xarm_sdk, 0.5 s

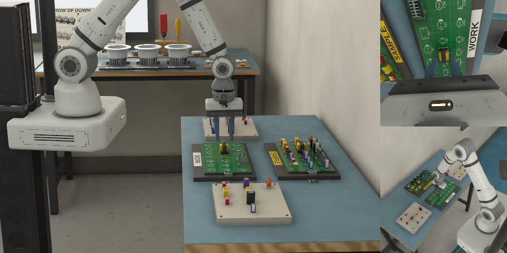R 521 -4 70, 2 0 -100, -99 -15 -2, 31. Base. Camera 671 -1866 680, -13 95 -29, 99 13 -1
arm.set_servo_cartesian([521.3, -3.6, 69.8, -179.1, 0.0, -81.1])
arm.set_gripper_position(240)
base.move(0.0, 0.0, 0.0)

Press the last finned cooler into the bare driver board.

arm.set_servo_cartesian([518.8, 93.1, 85.4, -179.4, -0.3, -81.1])
arm.set_gripper_position(217)
